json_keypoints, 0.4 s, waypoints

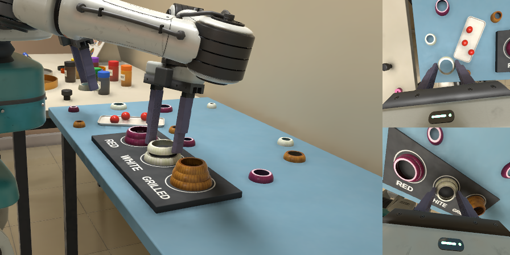R 350 -191 49, -17 -4 -98, 26 -97 0, 66. L 361 226 97, 25 -1 -97, -7 -100 -1, 56. Camera -146 -954 361, 57 77 -29, 81 -58 5
{"right": {"points": [369.7, -186.2, 167.3, 338.4, -150.1, 49.2, 360.9, -232.9, 49.1]}, "left": {"points": [330.9, 227.0, 212.9, 358.7, 187.5, 96.6, 364.1, 263.8, 97.1]}}

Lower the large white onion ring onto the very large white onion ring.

{"right": {"points": [369.1, -185.7, 160.8, 338.0, -149.9, 42.7, 360.2, -231.8, 42.5]}, "left": {"points": [330.9, 226.9, 213.0, 358.8, 187.8, 96.7, 364.0, 263.3, 97.2]}}
